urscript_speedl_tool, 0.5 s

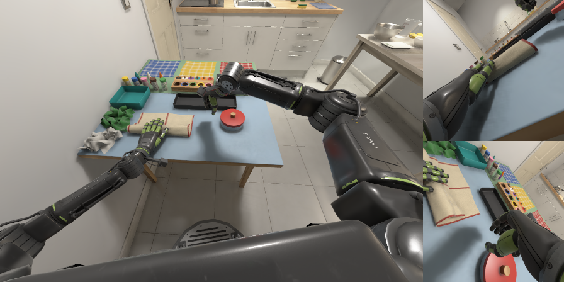R -3 421 506, 1 100 0, -53 1 85, 28, tips 15 25 125, 21 69 125, 4 69 125, -13 68 122, -27 71 109. L -246 544 413, 4 85 53, -4 53 -85, 30, tips 56 -103 75, 27 -143 97, 5 -153 102, -18 -145 97, -40 -125 82. Base. Camera 518, 0 79 61, 100 0 0

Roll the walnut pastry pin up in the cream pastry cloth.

speedl(in_tool([0.000, 0.000, 0.000, 0.00, 0.00, 0.00]), a=5) # right
rq_move(180) # right
set_thumb([0.000, 0.000, 0.000]) # right
set_index([0.000, 0.000, 0.000]) # right
set_middle([0.000, 0.000, 0.000]) # right
set_ring([0.000, 0.000, 0.000]) # right
set_little([0.000, 0.000, 0.000]) # right
speedl(in_tool([0.001, 0.042, -0.022, 0.00, 0.02, -0.02]), a=5) # left
rq_move(175) # left
set_thumb([0.000, -0.001, -0.002]) # left
set_index([0.000, 0.000, 0.000]) # left
set_middle([0.000, 0.000, 0.000]) # left
set_ring([0.000, 0.000, 0.000]) # left
set_little([0.000, 0.009, 0.008]) # left
set_base([0.000, 0.000, 0.000])
